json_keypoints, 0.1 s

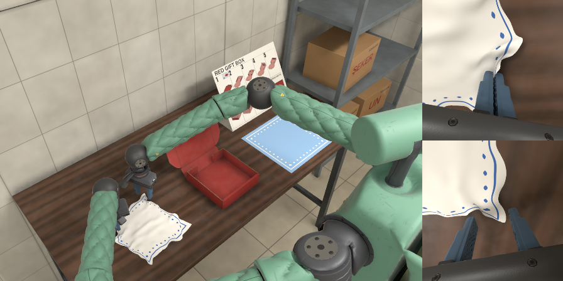R 814 286 28, 0 1 -100, 94 35 0, 45. L 765 451 13, 0 1 -100, 34 94 1, 2. Base. Camera -81 777 1214, 53 -51 -68, -70 -72 0
{"right": {"points": [813.8, 285.3, 147.8, 783.5, 274.5, 27.7, 843.9, 297.3, 27.8]}, "left": {"points": [765.3, 450.2, 133.1, 768.7, 461.3, 13.2, 761.4, 440.6, 13.1]}, "base": [0.0, 0.0, 0.000]}

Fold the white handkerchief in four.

{"right": {"points": [816.2, 285.5, 145.9, 789.5, 270.4, 25.8, 843.0, 300.8, 25.9]}, "left": {"points": [765.6, 450.4, 132.1, 768.4, 460.4, 12.1, 761.7, 441.6, 12.0]}}
